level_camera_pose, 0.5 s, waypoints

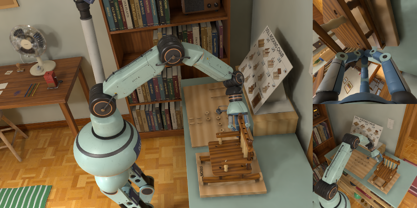R 230 1017 968, -1 71 -71, 88 35 33, 0, tips 0 -9 145, 6 3 145, -8 4 145. Base. Camera 1165, -9 63 77, 99 15 0
R558754492499571429588535533000t500500500i500500500m500500500 B500500500

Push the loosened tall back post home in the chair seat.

R558754491499571429588535533000t500509496i489494493m511494494
